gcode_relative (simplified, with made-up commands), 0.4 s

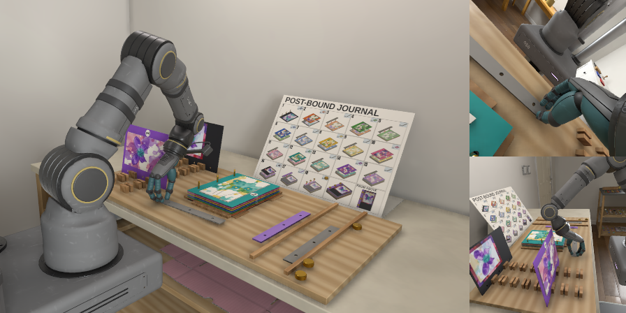R 348 108 858, 0 0 -100, -100 -1 0, 11, tips 12 25 104, 18 47 105, 3 50 105. Base. Camera -280 -631 1254, 75 60 -28, 64 -77 5

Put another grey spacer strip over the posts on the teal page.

G91 G1 X-0.5 Y0.4 Z-0.1 A0.0 B0.0 C0.0 S7.8
M100 (thumb) 0.0 -3.2 0.5
M100 (index) 0.1 3.7 1.0
M100 (middle) 0.0 3.5 0.5
